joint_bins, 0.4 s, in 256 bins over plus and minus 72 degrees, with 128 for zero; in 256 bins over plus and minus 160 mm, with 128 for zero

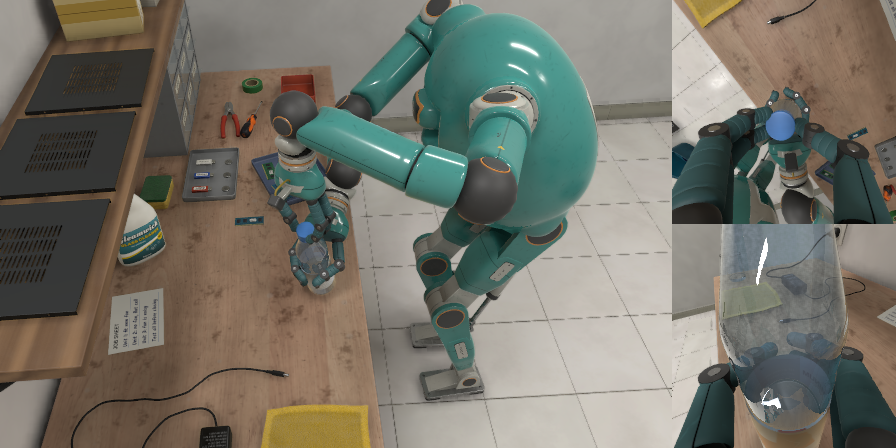R joints 83 -6 -57 74 24 -43 116, 449 386 99, 36 83 -43, 92 -40 1, 10, tips 0 -15 143, 12 11 144, -12 12 144. L joints 109 97 -69 103 -72 99 -2, 453 386 233, 0 0 -100, 81 -58 0, 22, tips 0 18 145, 12 -20 147, -12 -21 146. Torso joints 415. Camera 446 1161 965, -5 -73 -68, -100 8 -2

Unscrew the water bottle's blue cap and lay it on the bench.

128 128 128 128 128 128 128 0 128 130 128 128 126 128 128 125 128 131 128 124 127 128 127 211 14 128 128 128 128 128 128 128 127 129 128
